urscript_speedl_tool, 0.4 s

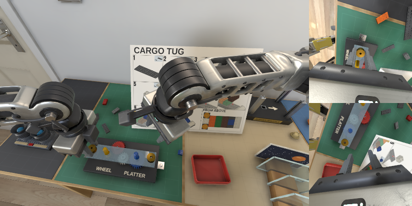R 2 335 202, -19 96 19, -55 -26 79, 45. L -194 402 181, 0 100 0, 13 0 99, 24. Base. Camera 1264, 0 74 68, 100 0 0

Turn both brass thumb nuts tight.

speedl(in_tool([0.035, -0.023, 0.002, 0.20, 0.07, -1.83]), a=5) # right
rq_move(150) # right
speedl(in_tool([0.000, 0.000, 0.000, 0.00, 0.00, 0.00]), a=5) # left
rq_move(255) # left
set_base([0.000, 0.000, 0.000])
